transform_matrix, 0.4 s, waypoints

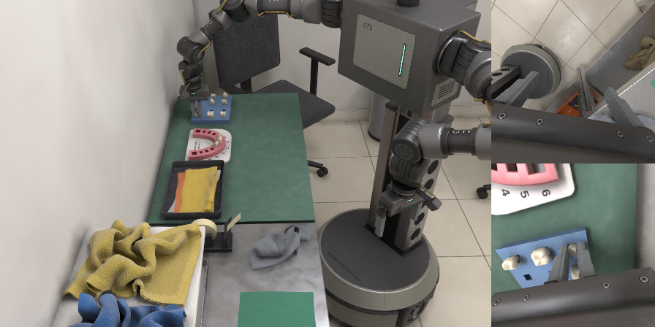R 443 -638 41, 0 0 -100, 79 -61 0, 14. L 379 328 148, 0 -1 -100, 99 -14 0, 108. Base. Camera 1190 850 1096, -42 -65 -63, -82 58 -5
right matrix: 0.609 0.793 -0.002 0.443 0.793 -0.609 -0.002 -0.638 -0.003 0.000 -1.000 0.041; gripper: 0.014
left matrix: 0.143 0.990 -0.004 0.379 0.990 -0.143 -0.006 0.328 -0.007 -0.003 -1.000 0.148; gripper: 0.108
base: 0.000 0.000 0.000

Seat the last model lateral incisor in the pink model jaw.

right matrix: 0.609 0.793 -0.001 0.442 0.793 -0.609 -0.003 -0.638 -0.003 0.001 -1.000 0.049; gripper: 0.000
